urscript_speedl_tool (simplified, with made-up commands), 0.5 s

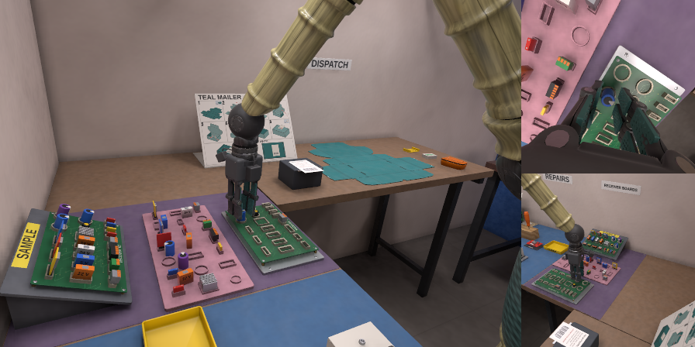R -25 396 752, -1 100 0, 77 1 63, 29. Base. Camera 448, 2 37 93, 100 -6 0

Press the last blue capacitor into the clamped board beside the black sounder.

speedl(in_tool([-0.001, 0.000, -0.022, 0.00, 0.00, 0.00]), a=5)
rq_move(179)
set_base([0.000, 0.000, 0.000])
